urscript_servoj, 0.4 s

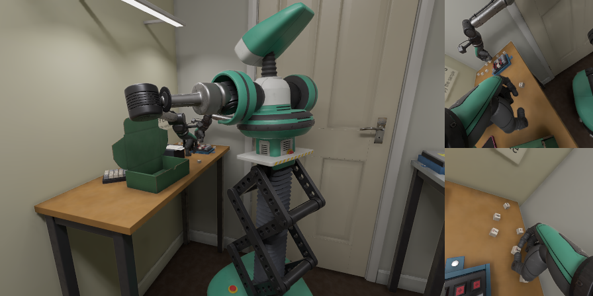R joints 58 6 -43 57 15 -68 37, 678 -70 24, 0 0 -100, 100 -6 0, 4, tips 18 33 107, 18 59 108, 6 44 69, -9 40 60, -21 39 55. L joints 56 92 -72 138 82 -39 -12, 332 199 66, 1 0 -100, -55 84 -1, 16, tips 17 -25 107, 17 -69 108, 7 -43 74, -10 -40 66, -21 -39 60. Torso joints 283. Base. Camera -607 755 392, 75 -60 -26, -62 -78 0
servoj([1.0172, 0.1085, -0.7452, 0.9994, 0.2670, -1.1784, 0.6485]) # right
rq_move(245) # right
set_thumb([0.018, 0.033, 0.107]) # right
set_index([0.018, 0.059, 0.108]) # right
set_middle([0.006, 0.044, 0.069]) # right
set_ring([-0.009, 0.040, 0.060]) # right
set_little([-0.021, 0.039, 0.055]) # right
servoj([0.9788, 1.5994, -1.2534, 2.4171, 1.4324, -0.6781, -0.2125]) # left
rq_move(212) # left
set_thumb([0.017, -0.025, 0.107]) # left
set_index([0.017, -0.069, 0.108]) # left
set_middle([0.007, -0.043, 0.074]) # left
set_ring([-0.010, -0.040, 0.066]) # left
set_little([-0.021, -0.039, 0.060]) # left
set_torso([0.283])
set_base([0.000, 0.000, 0.0000])

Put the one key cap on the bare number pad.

servoj([0.9948, 0.2524, -0.7335, 1.1865, 0.7663, -1.1511, -0.0644]) # right
rq_move(255) # right
set_thumb([0.017, 0.038, 0.103]) # right
set_index([0.019, 0.052, 0.105]) # right
set_middle([0.006, 0.044, 0.065]) # right
set_ring([-0.010, 0.040, 0.058]) # right
set_little([-0.021, 0.040, 0.052]) # right
servoj([0.9796, 1.6010, -1.2528, 2.4173, 1.4352, -0.6781, -0.2146]) # left
set_index([0.016, -0.070, 0.107]) # left
set_little([-0.022, -0.040, 0.059]) # left
